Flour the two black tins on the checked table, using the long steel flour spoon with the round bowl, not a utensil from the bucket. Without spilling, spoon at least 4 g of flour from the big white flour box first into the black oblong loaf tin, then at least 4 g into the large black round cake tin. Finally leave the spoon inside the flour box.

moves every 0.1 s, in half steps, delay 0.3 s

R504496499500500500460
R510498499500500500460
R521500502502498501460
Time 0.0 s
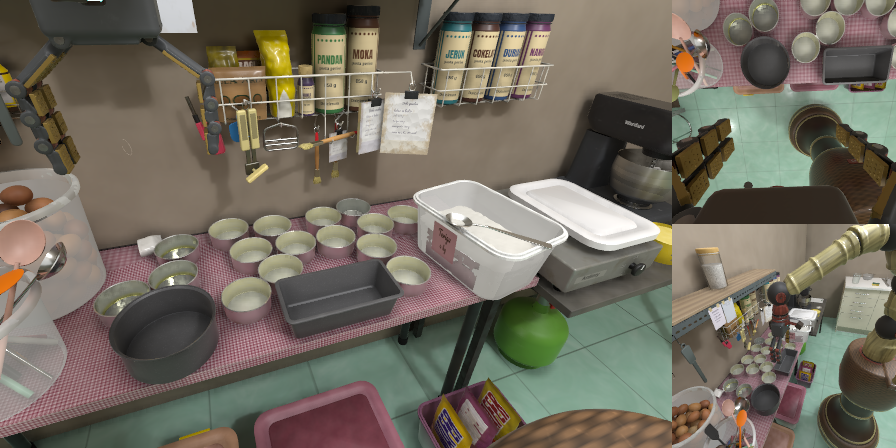C533 R448538342500600500594500533132e524428281

R544506509505494503500
R568512514507490502460
R591518520509486502460
R605520525511484503460
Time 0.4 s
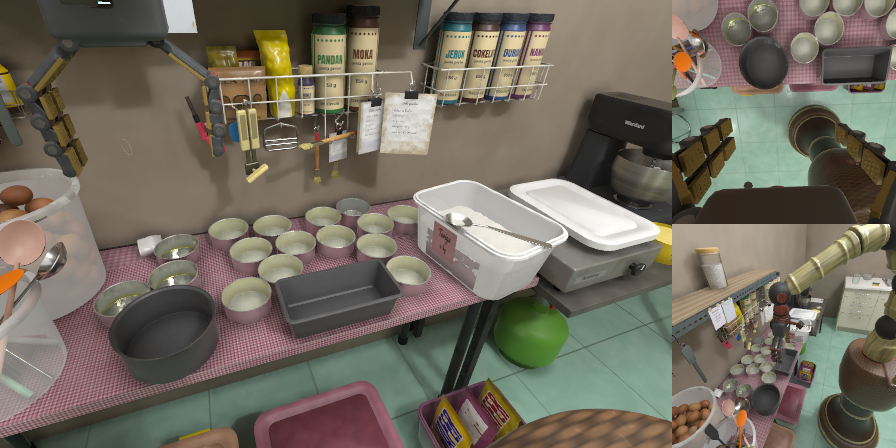C533 R450539342499600501594500534127e525428280

R611522527511484503460
R614524529511484503460
R614524530511484503460
R614526530514484504460
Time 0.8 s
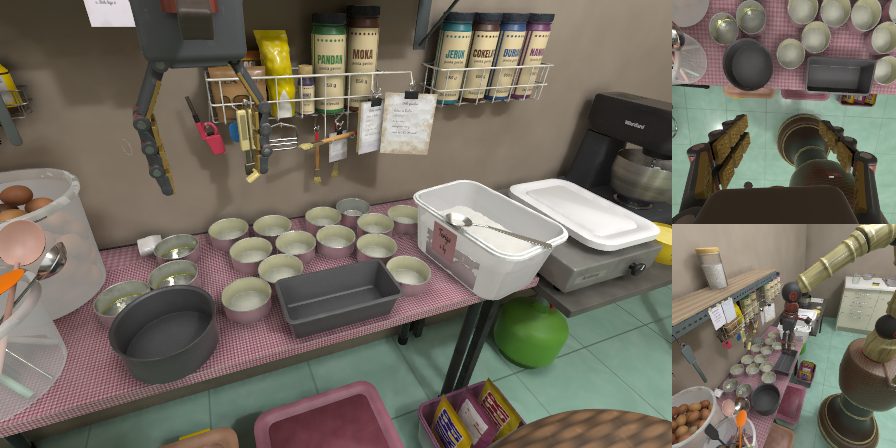C533 R468543347496600507590500543092e535426276

R614524530514484504467
R614524530512484505500
R613524533511484503500
R613526533511484503500
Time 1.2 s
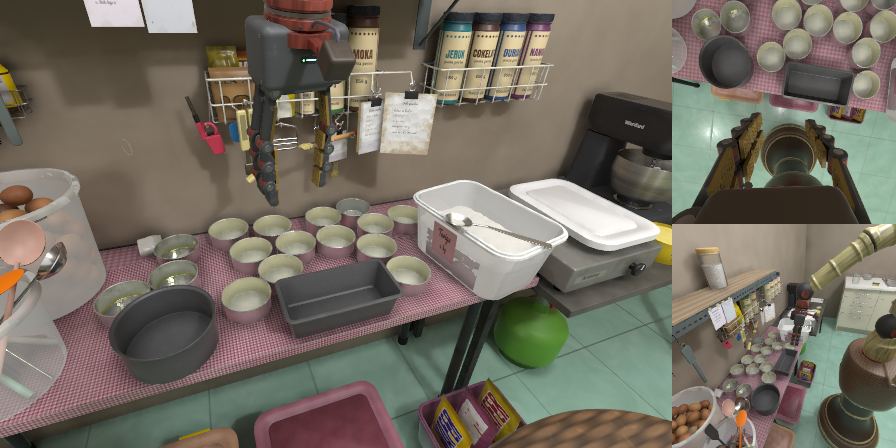C533 R491549353492599515585499553055e545424271

R612526535512484505500
R614526535512484505500
R614526535512484505500
R612524535510484506500
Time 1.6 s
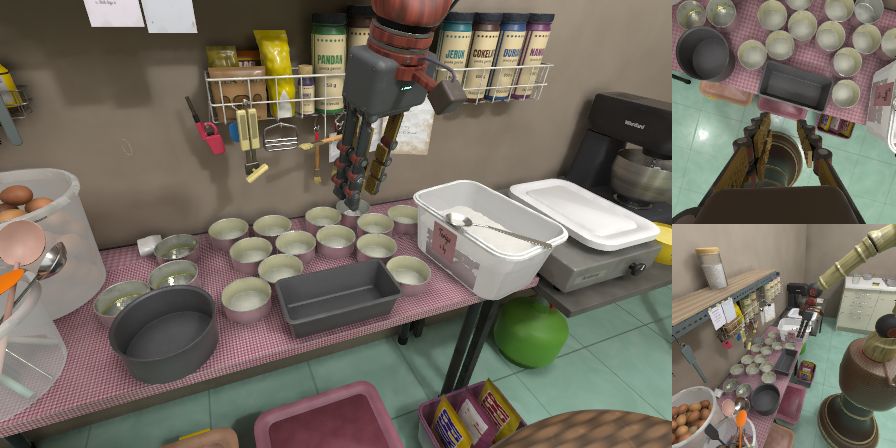C533 R514554360486597521578498562036e552424268

R612524537510486506500
R613526539510486507500
R611528540510484507500
R611528540510484507500
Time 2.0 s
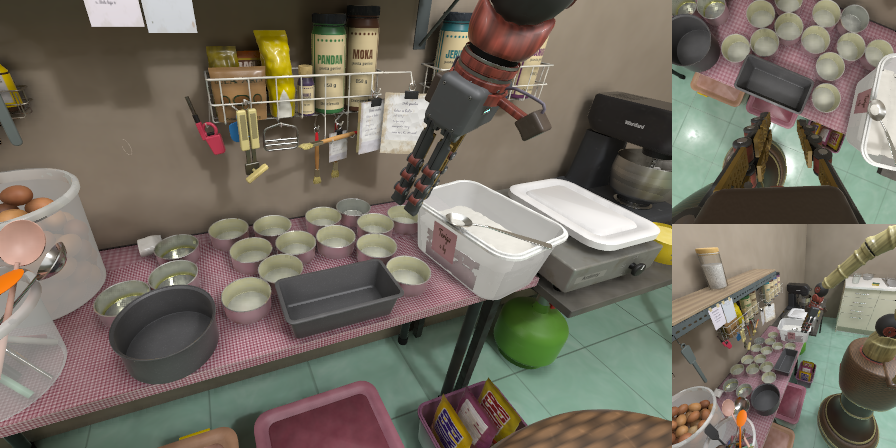C533 R536560367478594525571497571036e556426270

R611526540510484506500
R611526540510486507500
R609526540510486507500
R607528541510486507500
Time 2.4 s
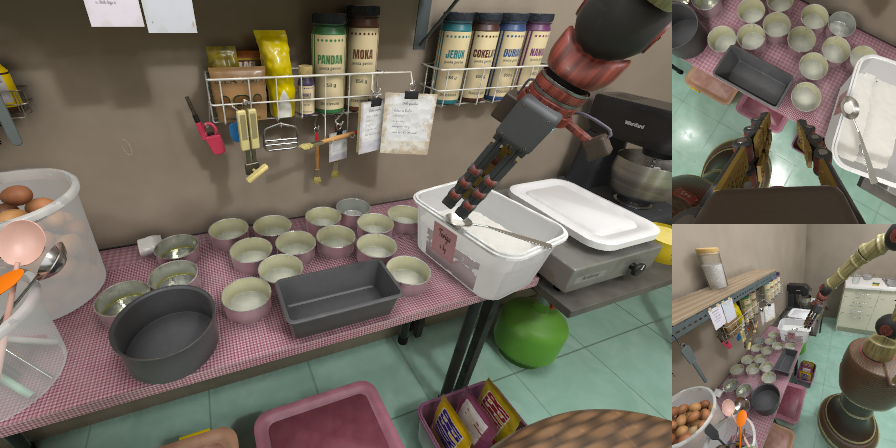C533 R558566375470591529563496578036e562432278

R607526541510484507500
R607526541508484508500
R601528541508486508500
R592532541508486508500
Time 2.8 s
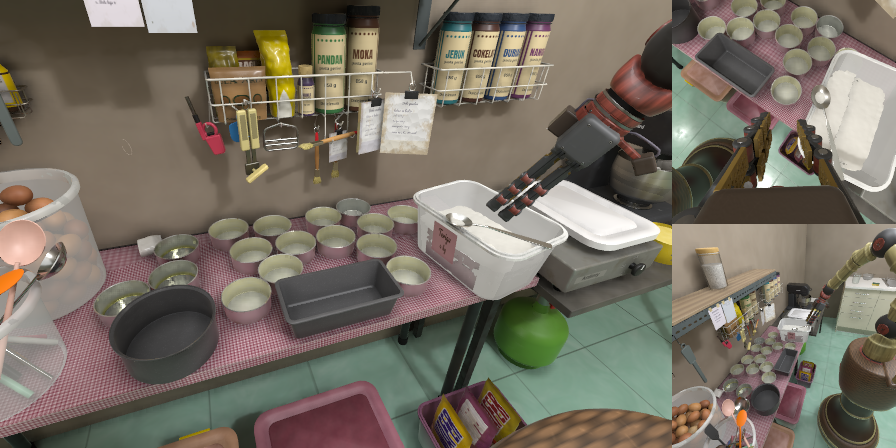C533 R580572383461587531554495584036e574440290

R572534536506488507500
R548536532505492505500
R519532524505496503500
R499526513
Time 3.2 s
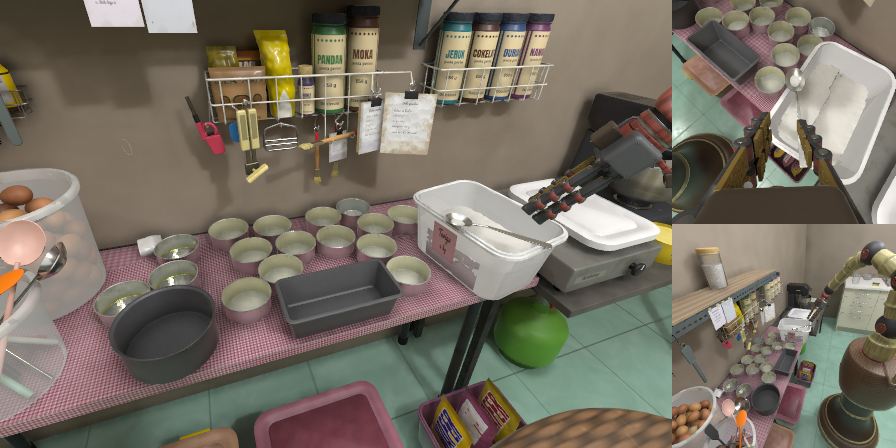C533 R601579392452583530544494589036e589451303

R493512506
hold
hold
hold
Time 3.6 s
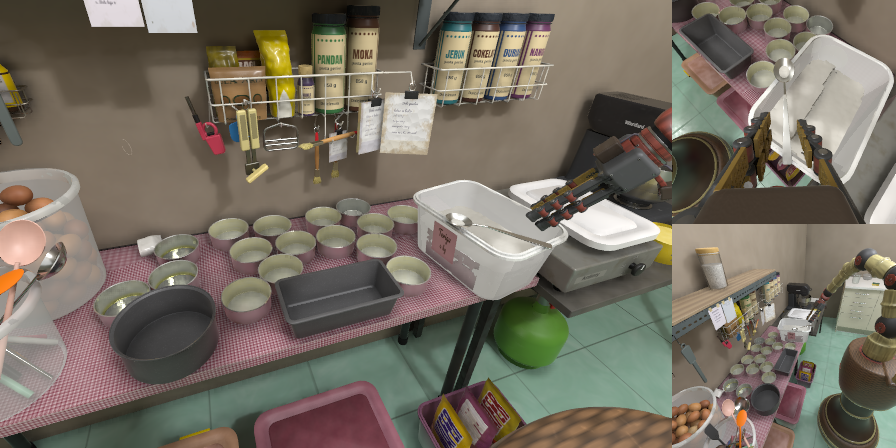C533 R605585397449581530542493591036e596459310

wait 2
R496494495
hold
R497494497
hold
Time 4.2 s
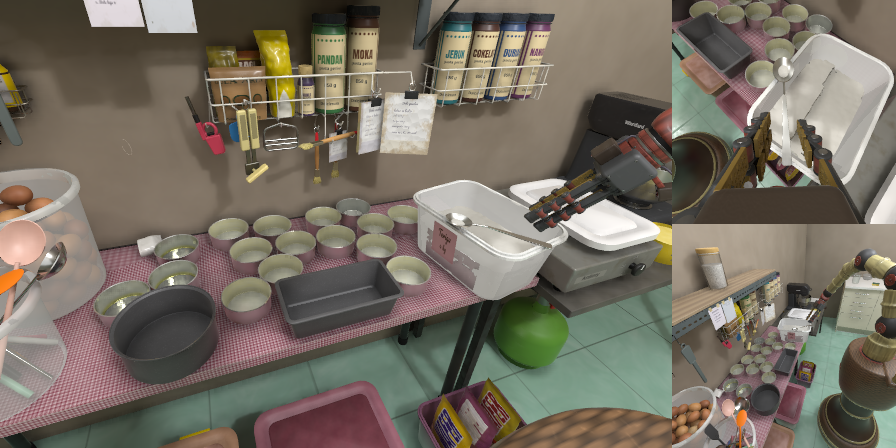C533 R605586397450581530542493590036e596460311

hold
R494508500
R488520503
R480538510
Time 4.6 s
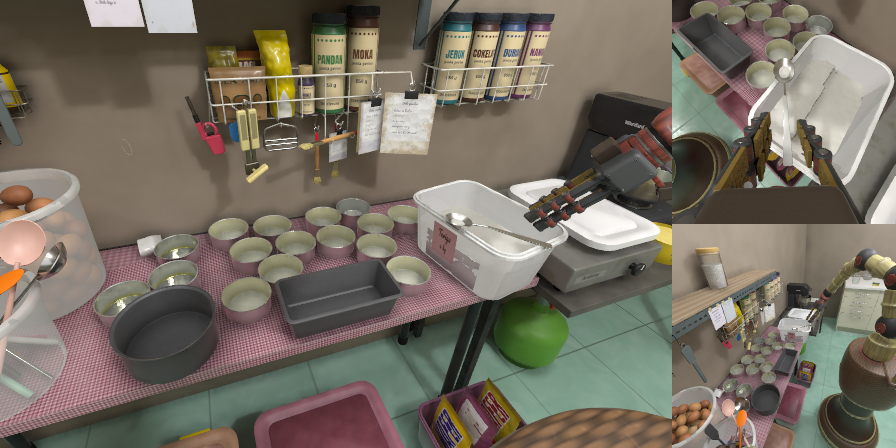C533 R604585397450581530542492590036e596459310

R475548515
R471550516
R475544513
R479528508
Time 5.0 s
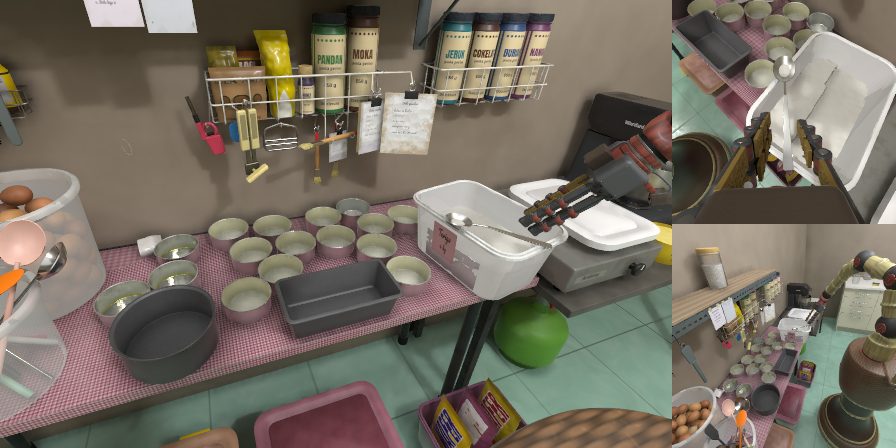C533 R603590398450581530542493590036e596462313

R487516504
hold
hold
hold
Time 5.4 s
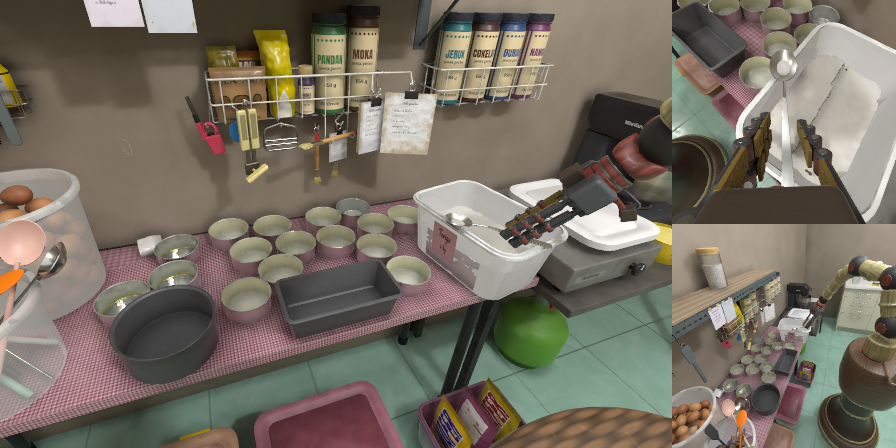C533 R598599401449581530542493591036e596468317

R497498497502500499464
hold
hold
hold
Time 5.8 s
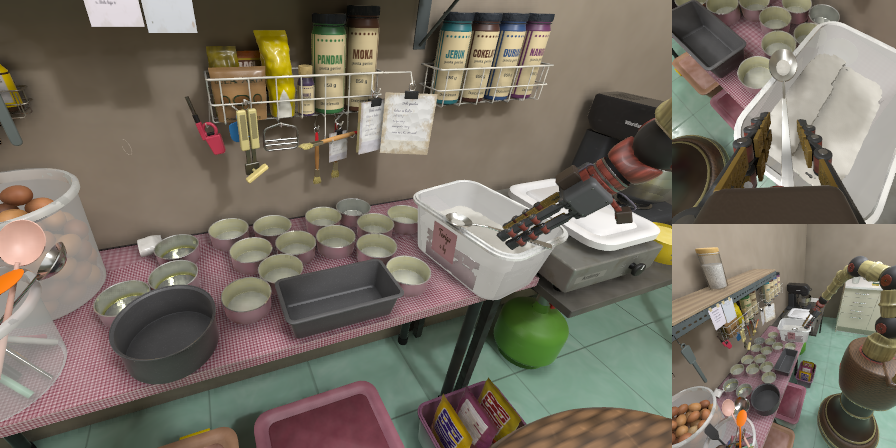C533 R597600402450581530542492590036e595468318

R499496498
hold
hold
hold
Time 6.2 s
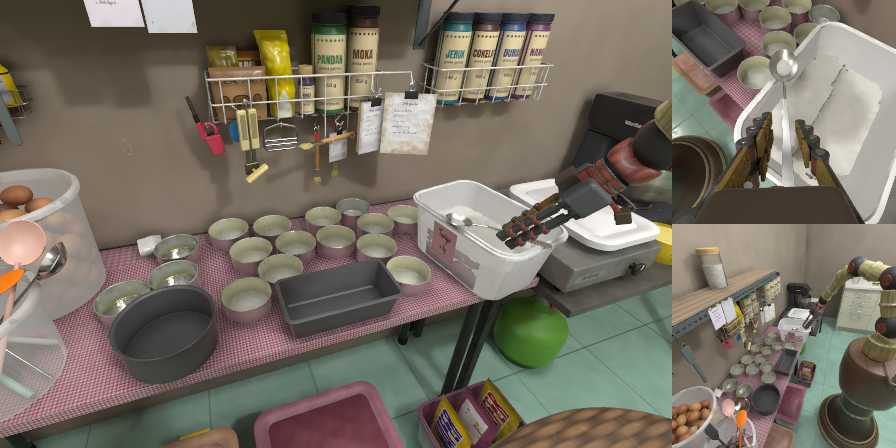C533 R597600401450581531542492590028e595468318

hold
hold
hold
hold
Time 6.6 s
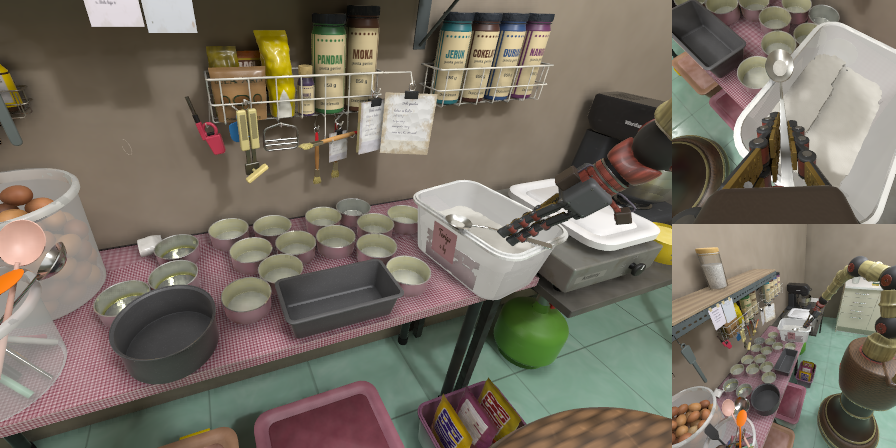C533 R597600402450581531542492590010e595468318

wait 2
R501486498498502499500
R501478496496504495500
R502466493495510491500
R502460491492514486500
R504456491488518480500
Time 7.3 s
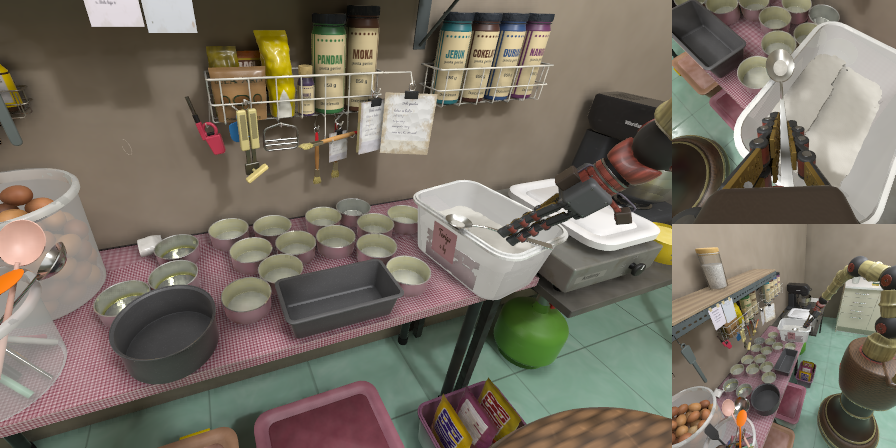C533 R597600401450581530542492590009e595468318

R504460491483520478500
R502468491481524478500
R500474494481526478500
R498476494481526478500
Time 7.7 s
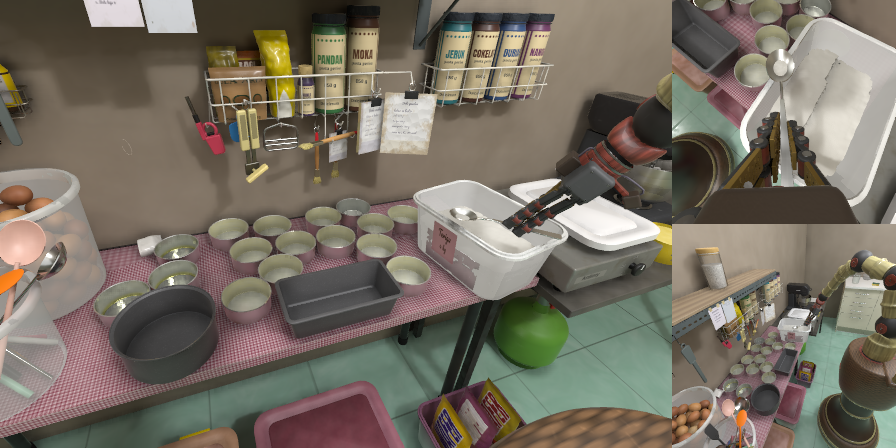C533 R598593400461587530550493586009e590460313

R499476496480526479500
R498482499478526479500
R496490501476526482500
R495500504476526482500
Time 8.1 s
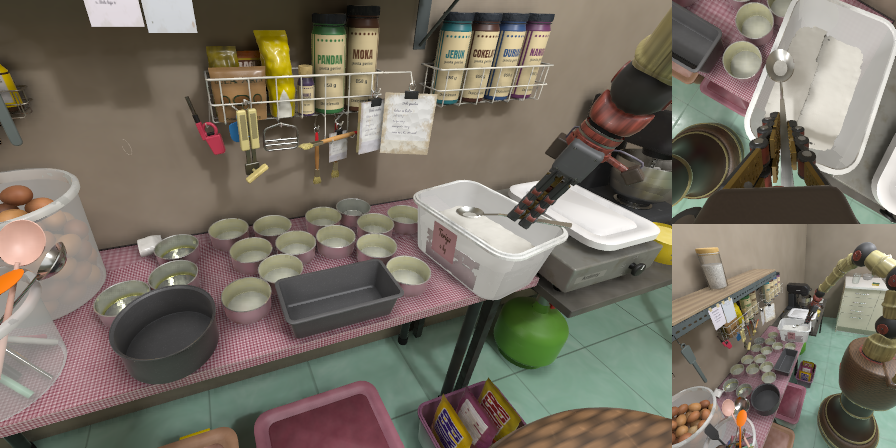C533 R598588399477594525562494578009e582451311

R493508506476526482500
R494516508477526484500
R494518510477526486500
R494518508480524487500
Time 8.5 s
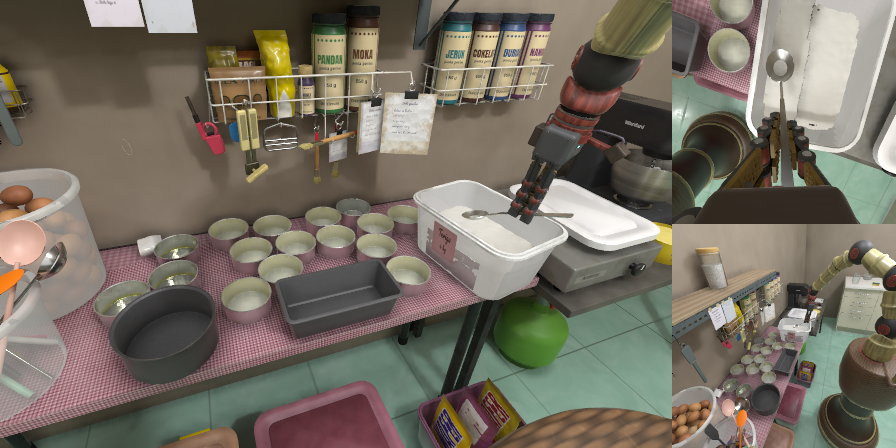C533 R598586400493599513574497567009e577450316

R496514507482520488500
R495508505488514493500
R497504503493508496500
hold
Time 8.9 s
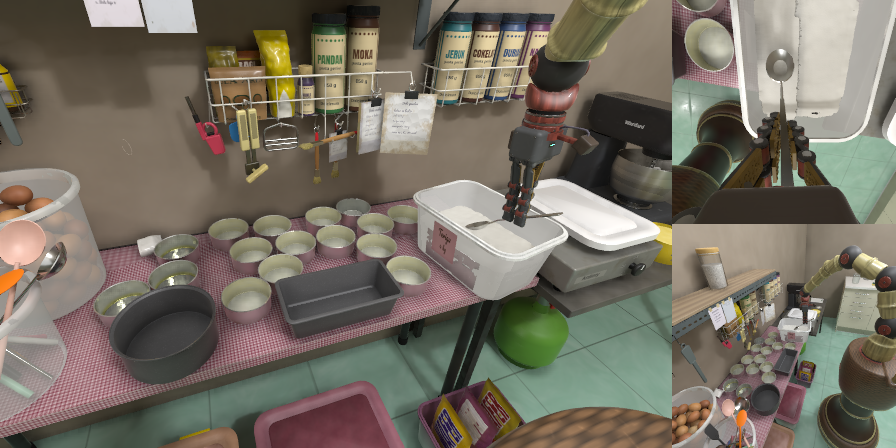C533 R597590402506600494586498551009e574456326

hold
hold
R499496498
hold
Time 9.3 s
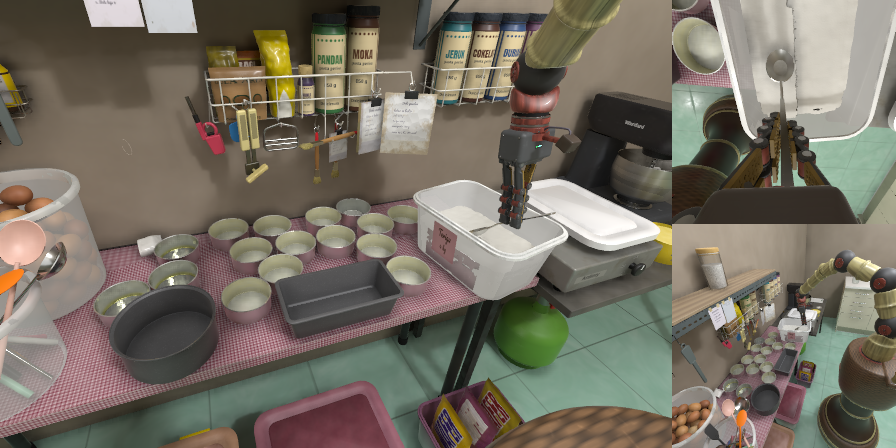C533 R596592404509599487589498545009e573460330

R498500501
R496504501
R493514506
R491524511
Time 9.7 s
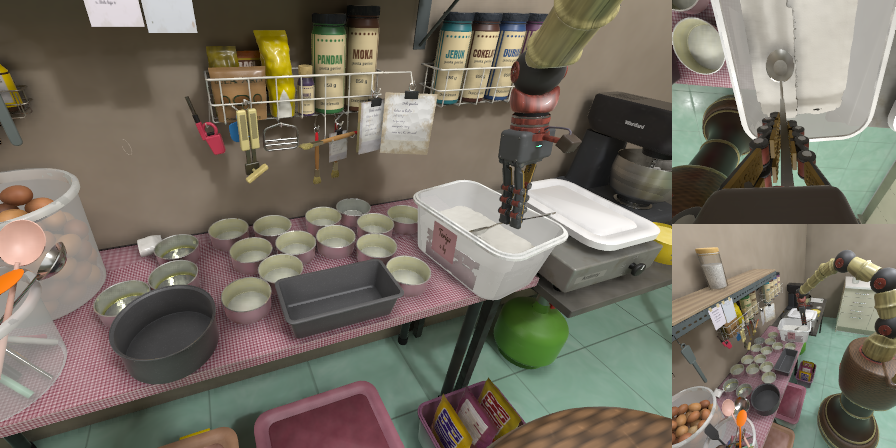C533 R596592404509599487589498546009e573460330

R488536518
R486544523502500501500
R484548523
R484546523503500503500
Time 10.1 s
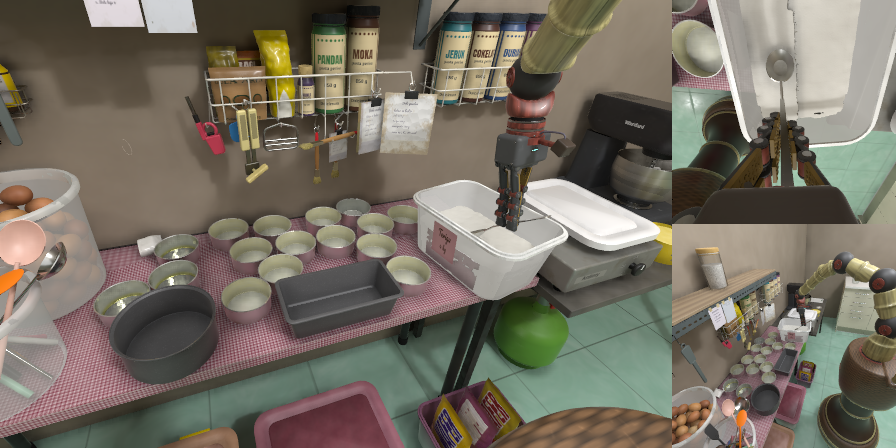C533 R595596405509599487589498545009e573462333

R484538525505500505500
R482530526510500506500
R482522526514500504500
R482516524517500508500
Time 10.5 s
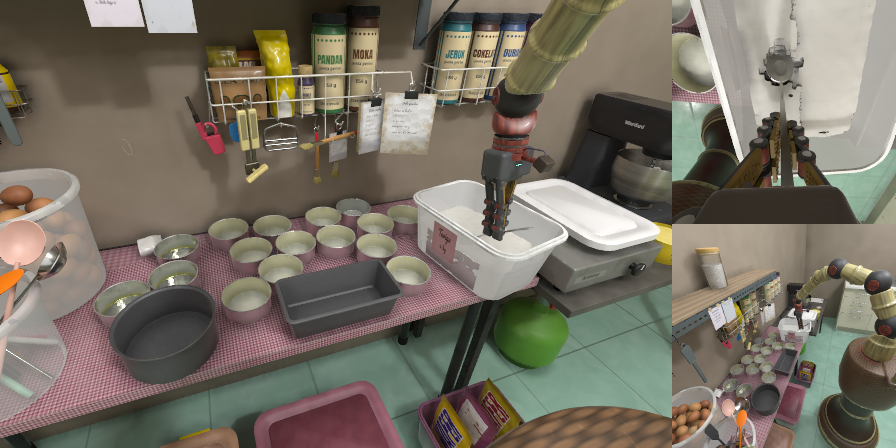C533 R593604410508599488589498545009e573470338

R485510521520500511500
R490504515525500516500
R494496508530500517500
R498490499534500519500
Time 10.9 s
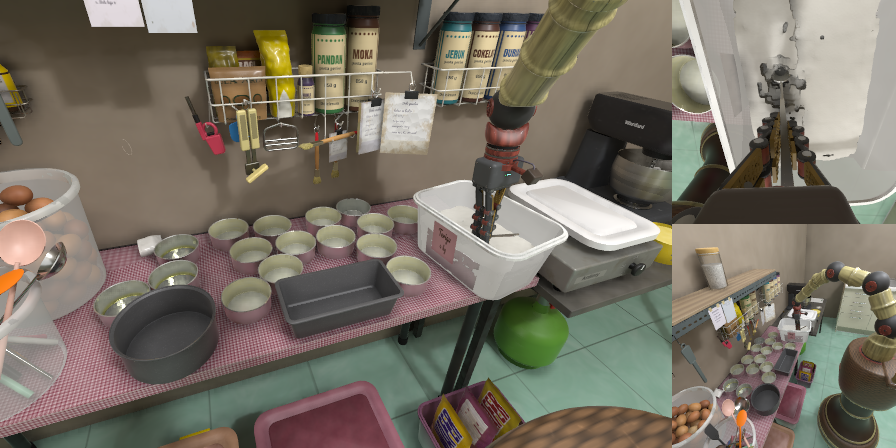C533 R589611416504600496589499545009e573473340

R498488494537500521500
R502486491537500521500
R504482491534500518500
R507472490530500517500
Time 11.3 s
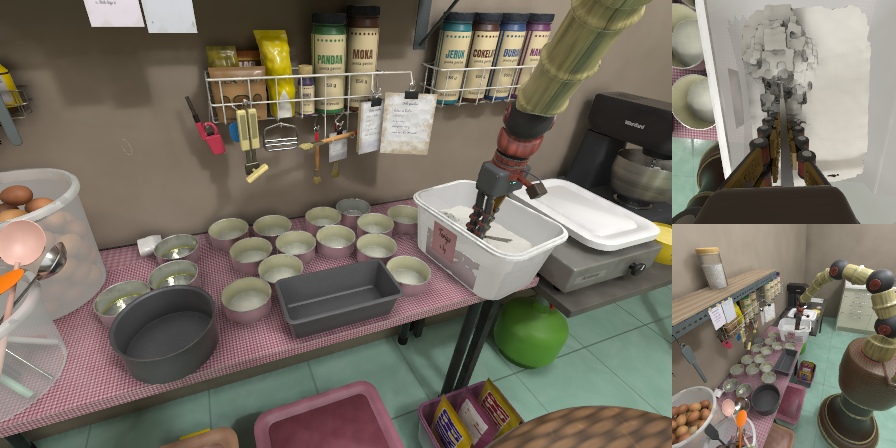C533 R588612419495599511589500545009e576470335

R509456487525500514500
R509440487517498510500
R511432487512498505500
R511432489505500503500
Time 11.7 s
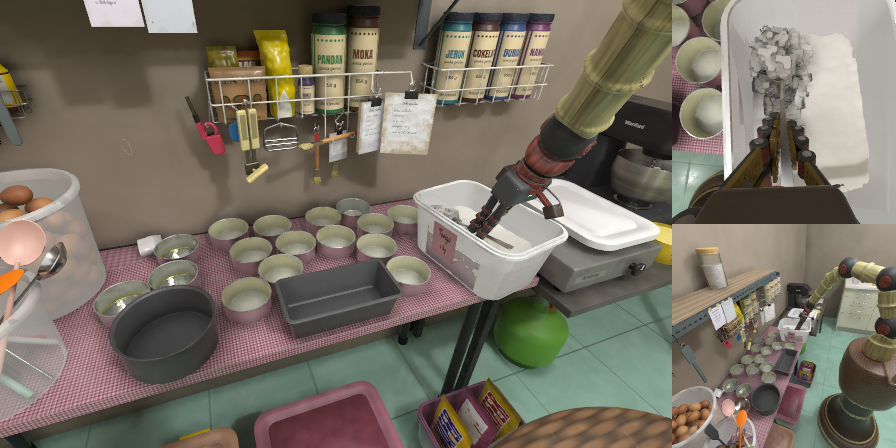C533 R588610417483592535589500545009e580468324

R507444490503500503500
R505460495
R502478493
hold
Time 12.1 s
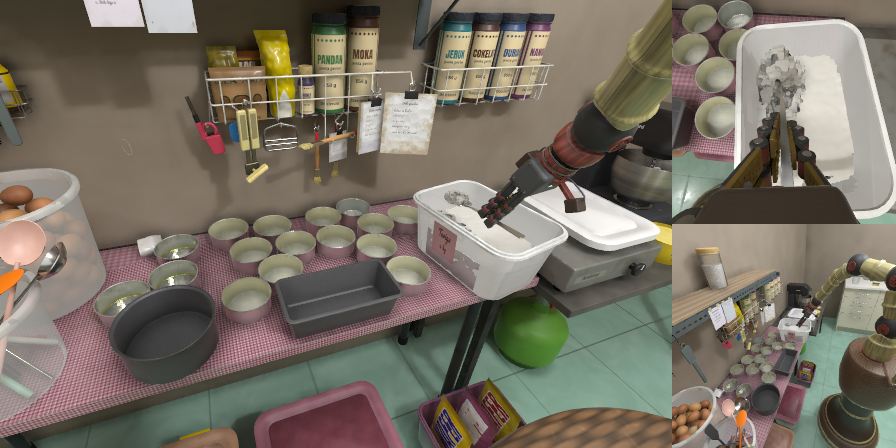C533 R591597415477586545589500545009e581463314

hold
hold
hold
hold
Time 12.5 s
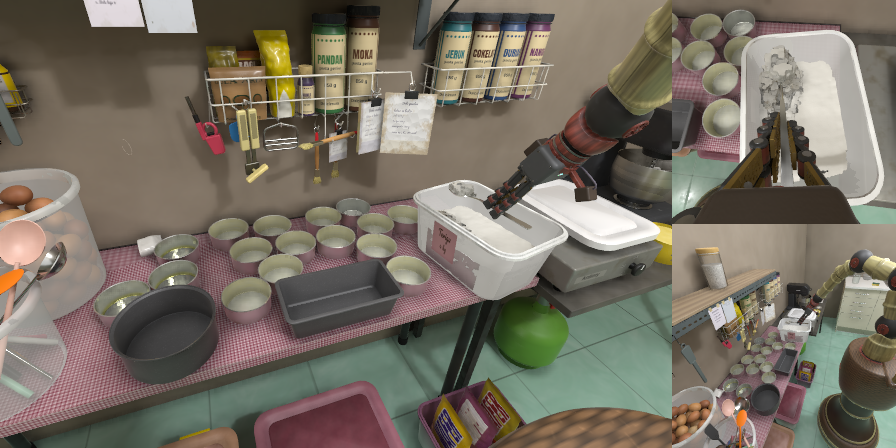C533 R592592414476586545589501545009e581460312

hold
R492494492
R481494484
R463494473500502500500
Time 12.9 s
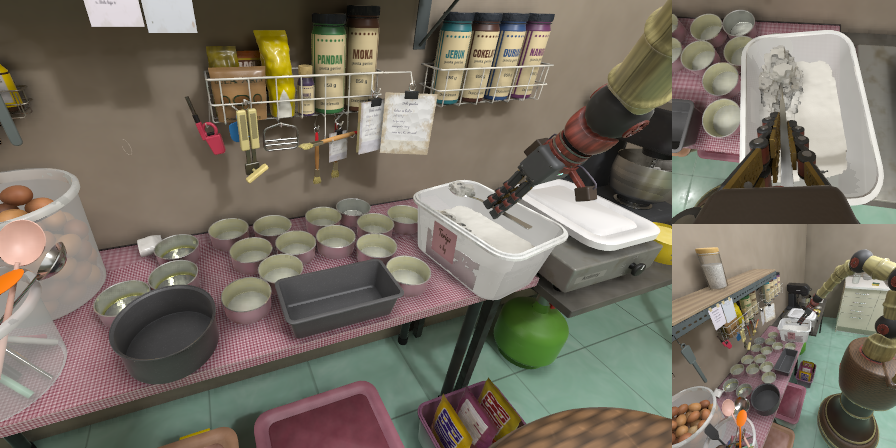C533 R592592414476586545589501545009e581460312

R448496461
R429496447499502498500
R416496438498500499500
R408496432
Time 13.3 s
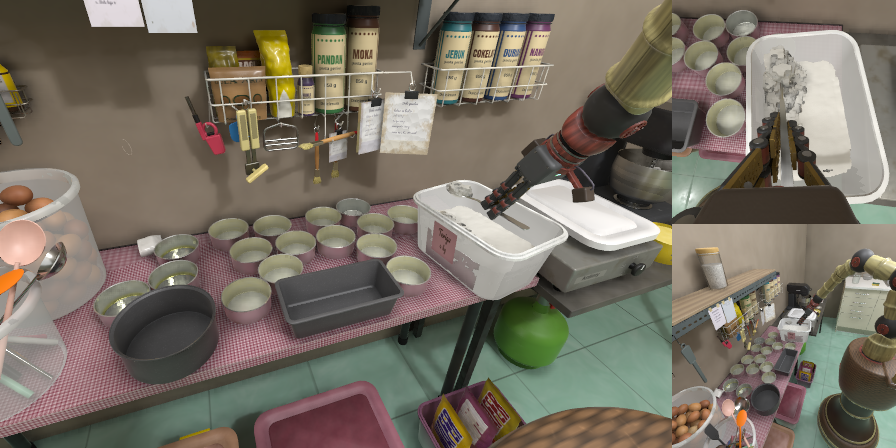C533 R589592412477586545589501545009e579458310

R406496431496500501500
R408500430496500501500
R408506432498496499500
R413516435498490499500
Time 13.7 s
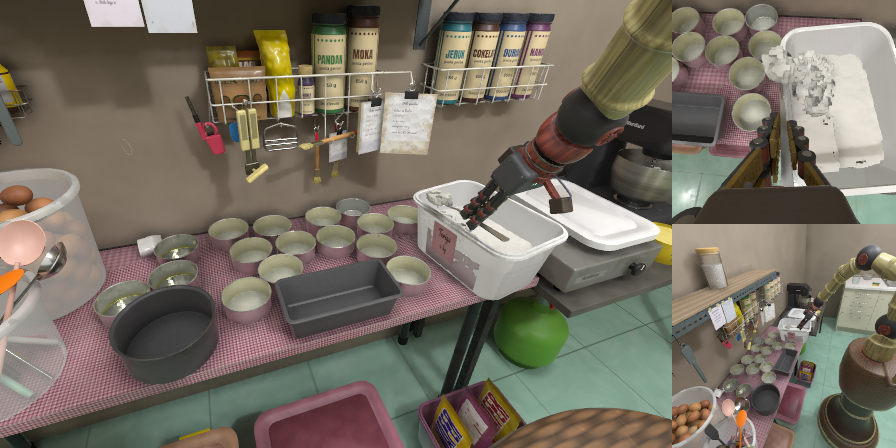C533 R573591400478587545590500544009e570454301

R419522440498486501500
R426530442496482501500
R431534445496480501500
R433536446498480499500
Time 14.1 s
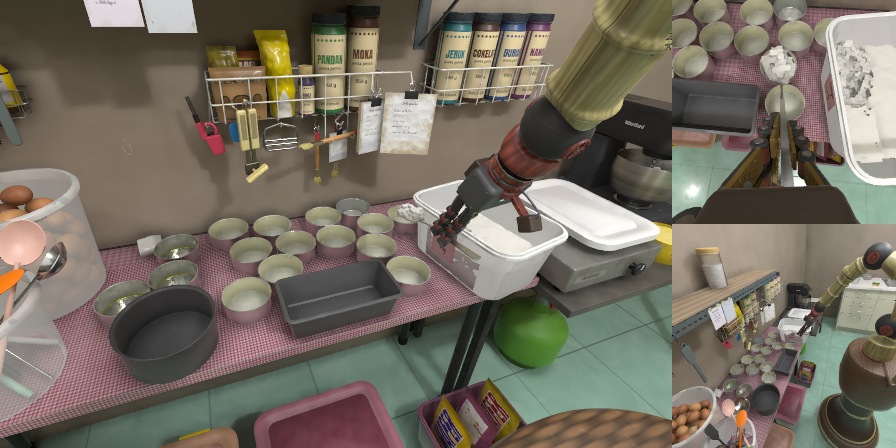C533 R554593387479588543589499546009e562451292

R434536450498482499500
R435534452495484497500
R440530456495488497500
R451522464495492497500
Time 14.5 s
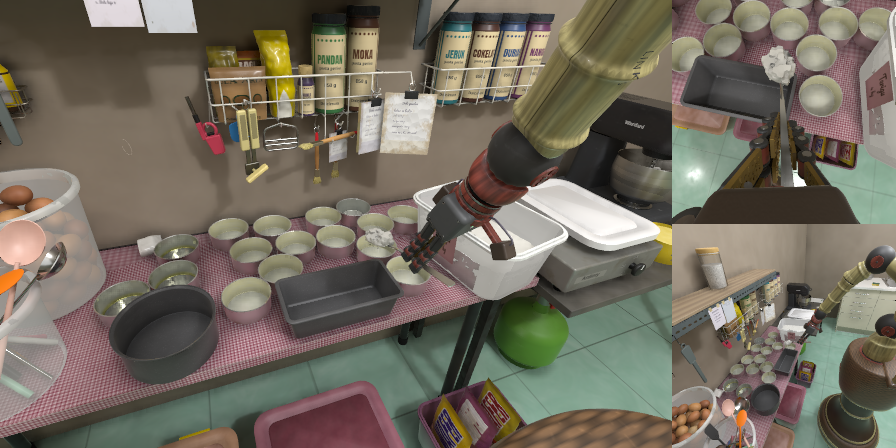C533 R540601376474589538582500557009e558455288

R463514471
R473508478498498499500
R484506486
R494500493498500501500
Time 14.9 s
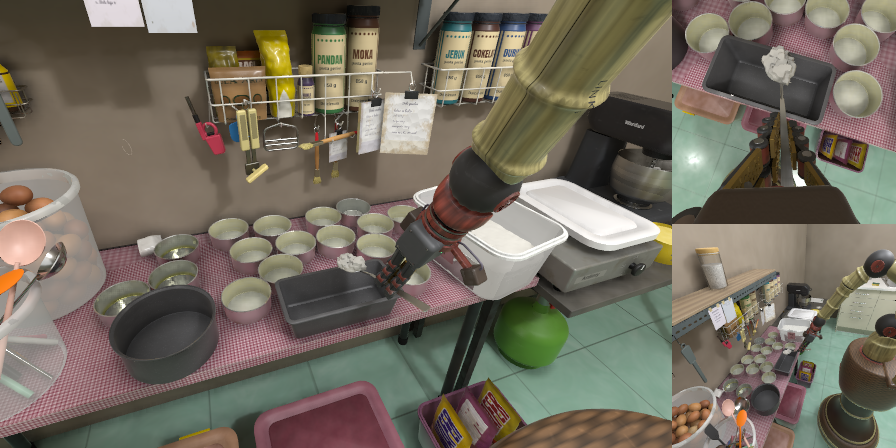C533 R527607368474591533577500563009e553457288

hold
hold
hold
hold
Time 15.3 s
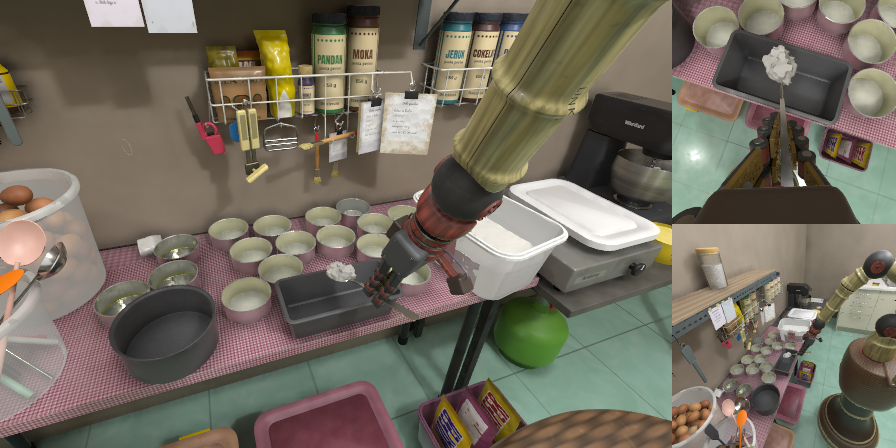C533 R523609365474591531577500564009e551458288

hold
R504498499
hold
R504496499
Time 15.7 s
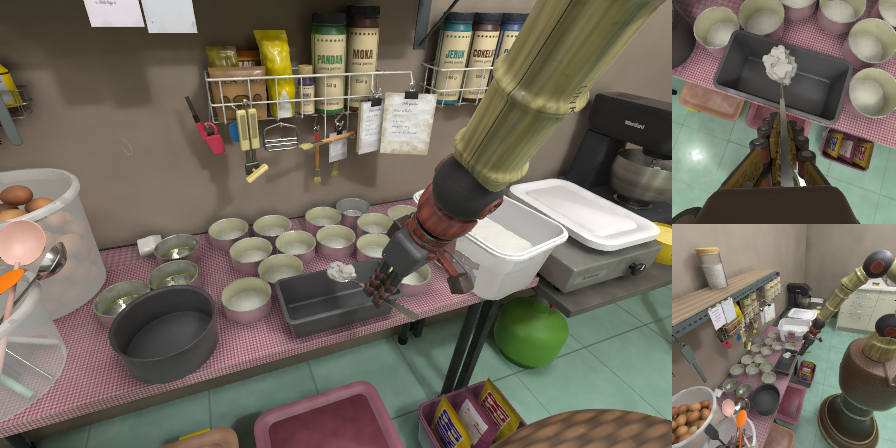C533 R523609365474591531577500564009e551457289

hold
hold
hold
R500498500498502501500
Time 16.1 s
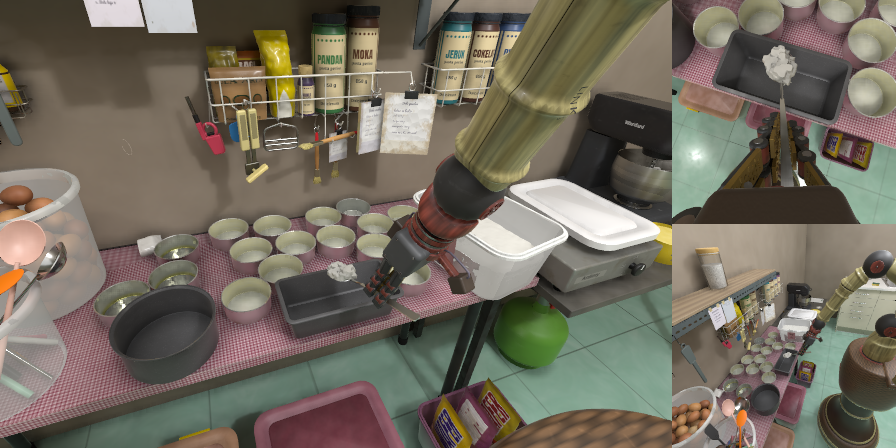C533 R523609365474591531577500564009e551457289

R500496500493502504500
R498496499486504508500
R498496501478506512500
R496496501473510516500
R496496501470510519500
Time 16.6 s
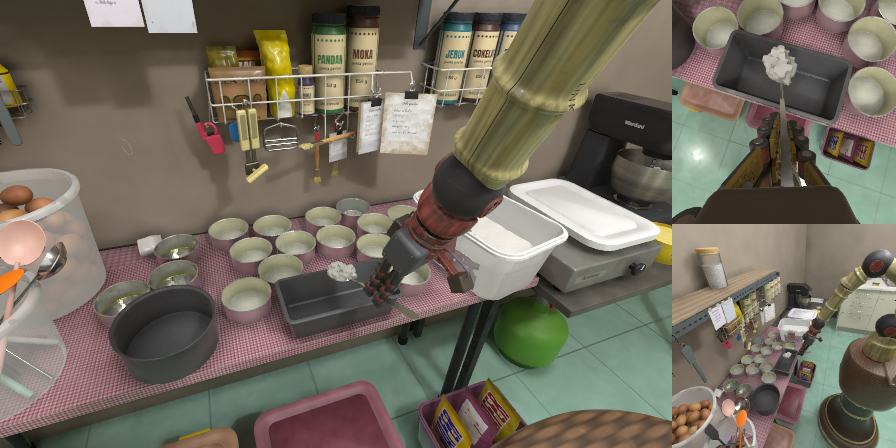C533 R523609365473592529577502563009e551457291

R496496499468512519500
R496496499468512519500
R496496499469514521500
R496496499469514523500
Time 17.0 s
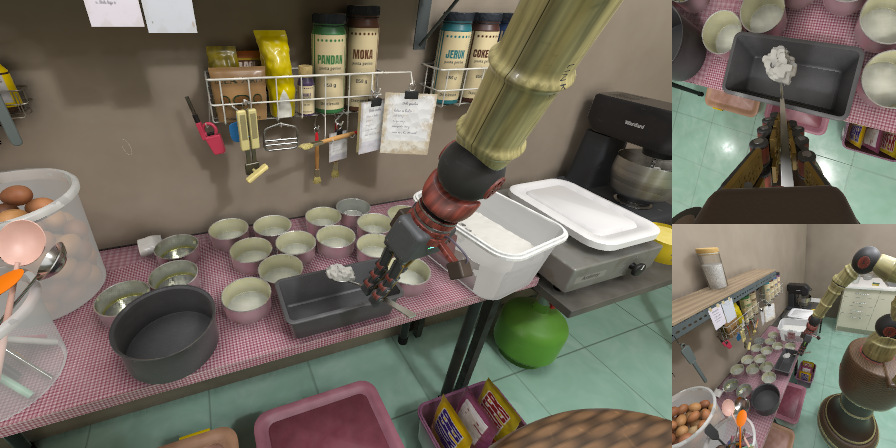C533 R522609365465593515580521557009e552454303

R498494499471516523500
R498494501473516522500
R498494501473516524500
R498494499472516525500
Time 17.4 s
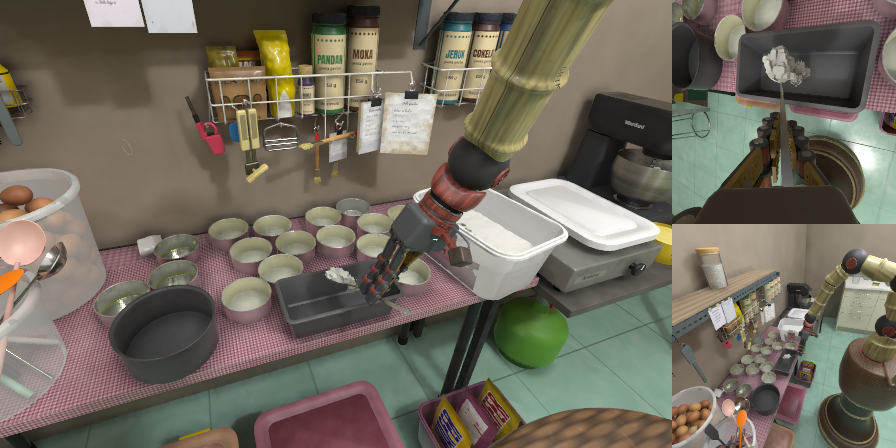C533 R521609365453588498580544542009e556457314

R498494501473518524500
R496494501473518524500
R498496499473518524500
R497496497473518524500
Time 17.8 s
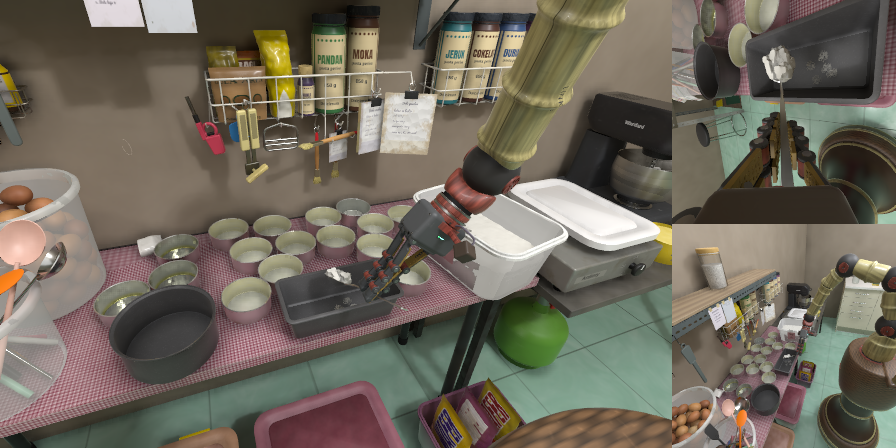C533 R520608366438578488575563523009e561463323

R497494497475520523500
R495496497475520523500
R496496499475520523500
R495496497476520525500
